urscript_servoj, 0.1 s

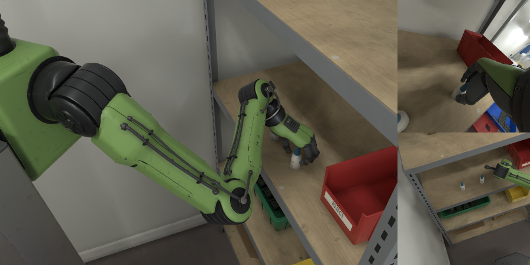R joints 7 41 108 -111 92, 433 -471 1090, 11 -6 -99, -7 -100 6, 37, tips 16 21 125, 21 72 126, 4 74 125, -13 68 122. Torso joints 905. Camera -252 -585 1792, 63 39 -67, 46 -88 -9
servoj([0.1284, 0.7105, 1.8812, -1.9315, 1.6064])
rq_move(156)
set_thumb([0.016, 0.021, 0.125])
set_index([0.021, 0.072, 0.126])
set_middle([0.004, 0.074, 0.125])
set_ring([-0.013, 0.068, 0.122])
set_torso([0.905])

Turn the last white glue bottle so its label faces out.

servoj([0.0851, 0.7842, 2.0565, -1.8785, 1.5056])
rq_move(71)
set_thumb([0.016, 0.004, 0.125])
set_index([0.021, 0.088, 0.126])
set_middle([0.004, 0.090, 0.125])
set_ring([-0.013, 0.085, 0.122])
